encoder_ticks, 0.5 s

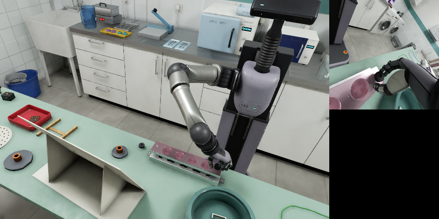R joints 113 37 58 89 146 64 98, 470 -50 79, 1 -2 -100, -37 93 -2, 29, tips 13 18 104, 20 59 105, 4 58 104, -8 36 48. Torso joints 727. Base. Camera 1069 -38 765, -73 -31 -61, -42 91 5
3334,2473,2713,3064,3711,2778,3169,29,13,18,104,20,59,105,4,58,104,-8,36,48,727,0,0,2048

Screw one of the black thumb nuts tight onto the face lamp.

3240,2224,2786,2800,3585,3260,2498,31,13,18,104,20,59,105,4,60,104,-8,35,50,727,0,0,2048
